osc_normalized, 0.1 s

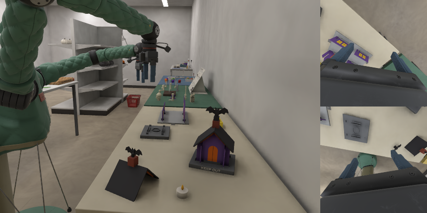R 642 -351 320, 0 0 -100, -3 -100 0, 95. L 754 156 248, 0 0 -100, 0 100 0, 109. Camera 305 -1328 435, 36 90 -24, 93 -37 2

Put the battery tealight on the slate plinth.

[-0.013, -0.135, -0.072, 0.002, 0.001, -0.063, -0.10, -0.121, -0.082, -0.003, 0.000, 0.000, 0.001, -0.25]
